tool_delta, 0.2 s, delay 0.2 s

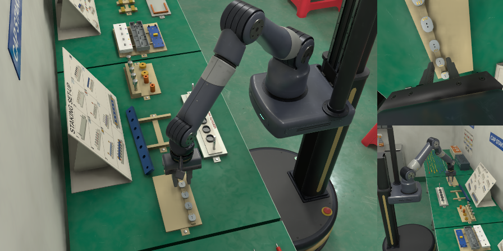R -22 1092 839, -1 100 0, -97 -1 -25, 32. Base. Camera 1925, 0 71 71, 100 0 0

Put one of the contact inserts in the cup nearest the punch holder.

R500500503500501500468 B500500500
